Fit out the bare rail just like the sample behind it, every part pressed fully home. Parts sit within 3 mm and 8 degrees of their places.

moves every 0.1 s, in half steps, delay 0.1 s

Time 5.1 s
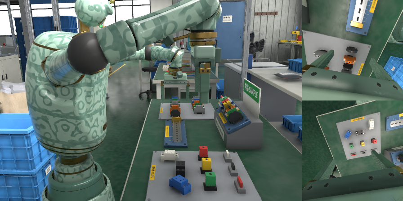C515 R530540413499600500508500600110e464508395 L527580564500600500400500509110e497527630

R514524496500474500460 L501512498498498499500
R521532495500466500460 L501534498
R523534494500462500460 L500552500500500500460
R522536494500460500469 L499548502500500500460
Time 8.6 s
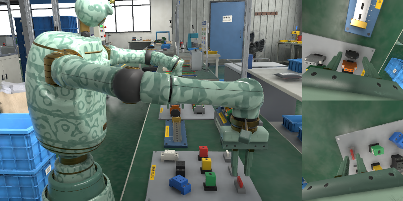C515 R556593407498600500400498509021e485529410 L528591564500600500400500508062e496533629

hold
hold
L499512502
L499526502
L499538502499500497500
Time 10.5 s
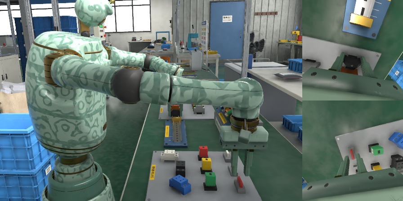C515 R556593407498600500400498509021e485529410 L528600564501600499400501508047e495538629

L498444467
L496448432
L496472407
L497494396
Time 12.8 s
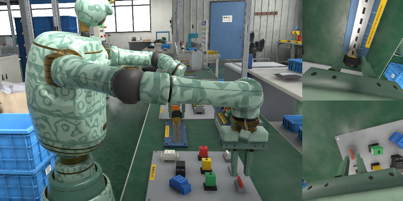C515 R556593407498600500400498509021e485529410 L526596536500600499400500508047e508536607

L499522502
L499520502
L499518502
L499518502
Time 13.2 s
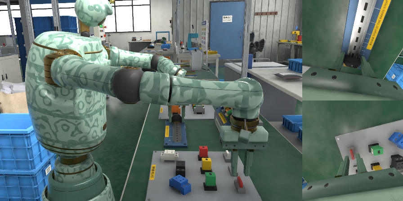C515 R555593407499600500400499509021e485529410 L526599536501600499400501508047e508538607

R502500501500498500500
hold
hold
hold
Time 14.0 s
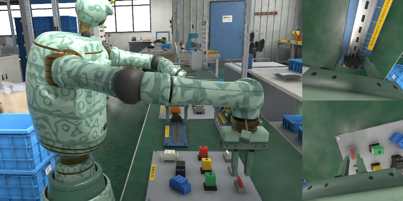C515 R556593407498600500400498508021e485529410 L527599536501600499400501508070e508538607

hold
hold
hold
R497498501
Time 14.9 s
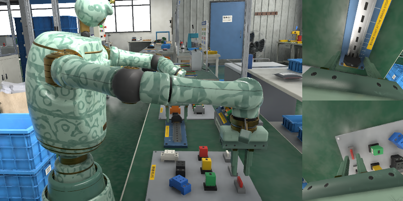C515 R556593407498600500400498508021e484529410 L526598536501600499400501508070e508537607

L515436519
L528430540
L544448565
L555476582
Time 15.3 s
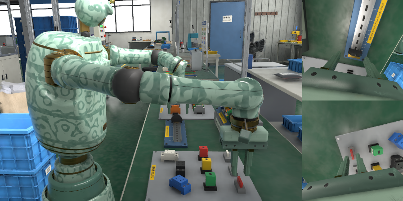C515 R556593407499600500400499509021e484529410 L531586541501600499400501508070e506529613

L562498591
L564506592
L564510592
L562510591
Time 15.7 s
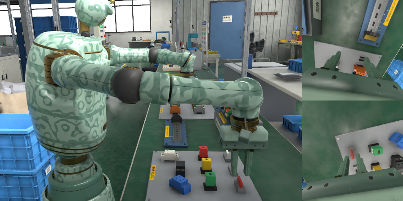C515 R556593407499600500400499509021e484529410 L544586560500600499400501508070e502531622

L561510590
L560510587
L552506572
L538504555
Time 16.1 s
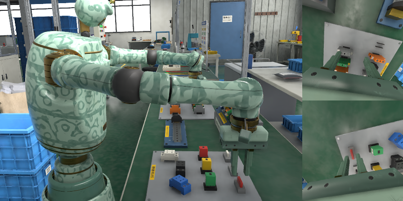C515 R556593407499600500400499509021e484529410 L558588580500600499400500508070e500533625

L521502532
L510500515
hold
hold
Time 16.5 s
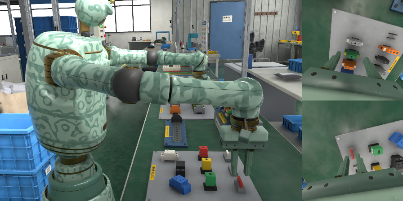C515 R556593407499600500400499509021e484529410 L561588584501600499400501508070e500534625

hold
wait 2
L500514500
L500530500
L498546499
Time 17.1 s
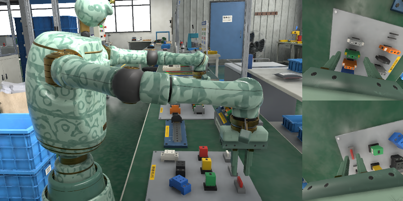C515 R555593407499600500400499509021e484529410 L561590584501600499400501508070e500535624

L498548499
L498538499
L500524500
L498512499
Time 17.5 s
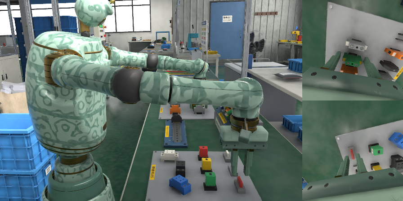C515 R556593407498600500400498508021e484529410 L561599584501600499400501508070e500539623

hold
hold
L499498502500502500475
hold
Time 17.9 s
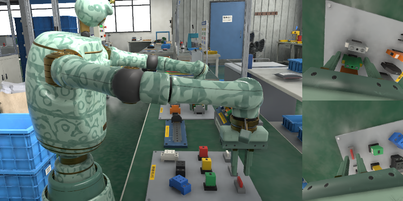C515 R556593407499600500400499509021e484529410 L561600584501600499400501508070e499540623

hold
hold
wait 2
L500476500
L497452496
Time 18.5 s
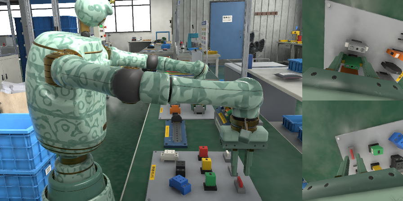C515 R556593407498600500400498509021e484529410 L561600584501600499400501509055e499539623

L484428480
L468422458
L452440433
L442472414
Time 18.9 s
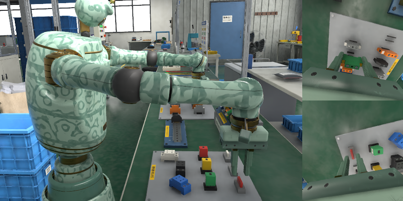C515 R555593407498600500400498509021e484529410 L557585578502600499400502509055e500532624

L433494405
L434504403
L432508404
L432508402
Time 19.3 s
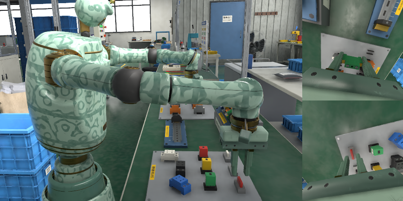C515 R555593407498600500400498509021e484529410 L544584559501600500400501509055e503531619

L432508402
L435508406
L445506420
L457504440
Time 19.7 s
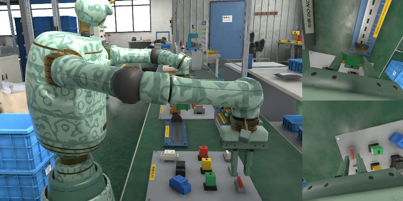C515 R556593407498600500400498509021e484529410 L531586539501600500400501509055e508530608

L473502465
L487500482
hold
hold
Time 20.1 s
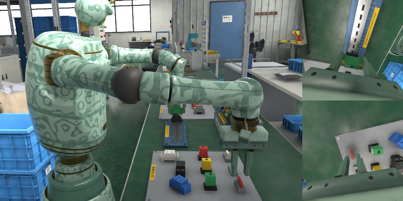C515 R556593407499600500400499508021e484529410 L526587533501600499400501509055e509530604

hold
hold
hold
L497518501
L499538502
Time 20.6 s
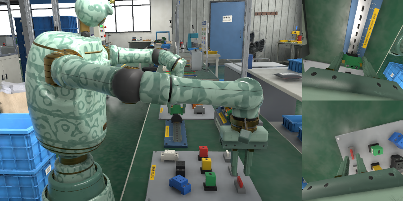C515 R555593407499600500400499509021e484529410 L526588533501600499400501509055e509531604

L499546502
L499540502
L497532501
L499526502
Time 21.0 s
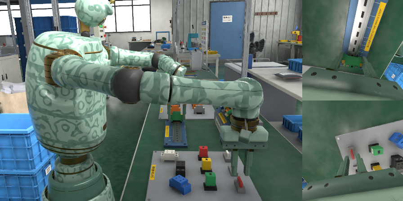C515 R556593407498600500400498509021e484529410 L526597533500600499400500509055e509537604

L499520502
L499518502
L497518501
hold
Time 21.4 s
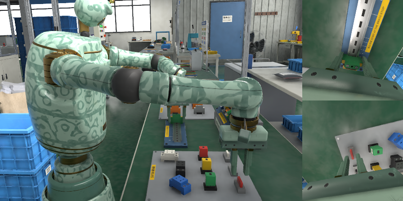C515 R555593407499600500400499509021e484529410 L526598533501600499400501509055e509538604

hold
hold
L499510502500498500515
L499502502
L500492500
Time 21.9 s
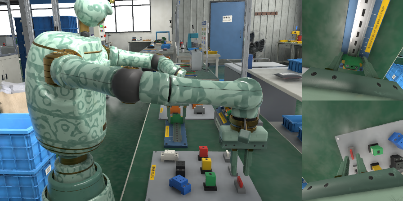C515 R555593407498600500400498509021e484529410 L526599533500600500400500508070e509538604

hold
L498496499
hold
hold
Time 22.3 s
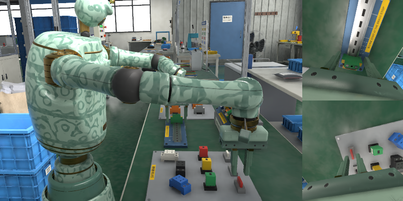C515 R556593407499600500400499509021e484529410 L526598533501600499400501508070e509537604

hold
L497480501
L501460503
L513438514
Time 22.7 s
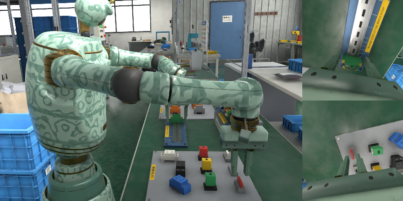C515 R556593407498600500400498509021e484529410 L526596533501600499400501508070e509535604

L525428529
L543442551
L555468566
L561494576
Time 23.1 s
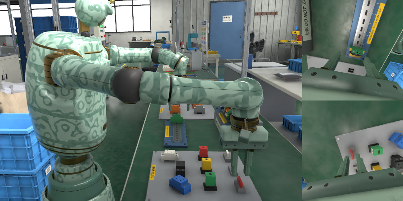C515 R555593407499600500400499509021e484529410 L532584540501600499400501508070e507528611

L565508578
L565514578
L566516579
L563516577
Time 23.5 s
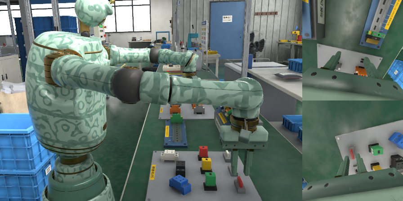C515 R556593407499600500400499509021e484529410 L546585557500600499400500508070e504531617

L561514572
L548512558
L534508541
L519504524
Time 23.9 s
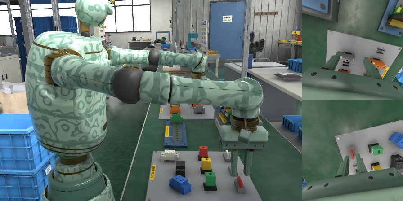C515 R556593407499600500400499509021e484529410 L559588571500600499400500508070e503533619

L509500512
hold
hold
hold
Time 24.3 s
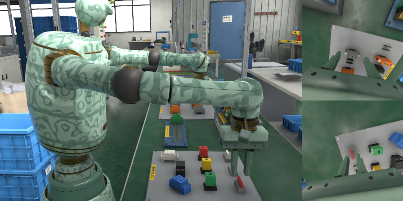C515 R556593407498600500400498509021e484529410 L560588573501600499400501508070e503533619

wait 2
L500514500
L498530499
L498544499
L498546499
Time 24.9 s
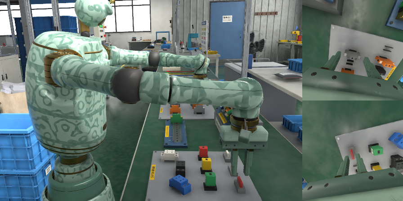C515 R556593407498600500400498509021e484529410 L560593572501600499400501508070e503536618

L499538502
L499526502
hold
L498504499
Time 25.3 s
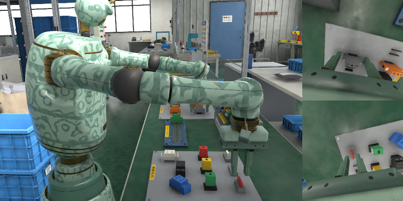C515 R556593407498600500400498508021e484529410 L560600572501600499400501508070e503540618

hold
L498500499500500500475
hold
hold
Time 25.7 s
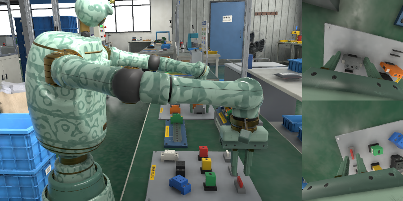C515 R556593407499600500400499509021e484529410 L560600572501600499400501508055e503540618

L499498502
hold
hold
hold
L498476499
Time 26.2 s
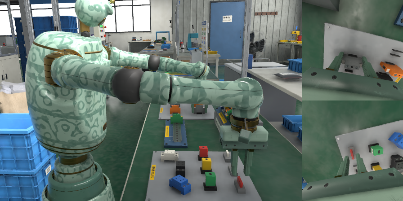C515 R556593407498600500400498509021e484529410 L560600572501600499400501508055e503540618

L494456494
L474446468
L451454439
L436464417
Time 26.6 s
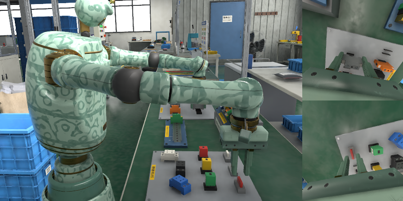C515 R556593407498600500400498509021e484529410 L553590564502600499400502508055e503535619

L429474412
L428480411
L427482408
L427484408
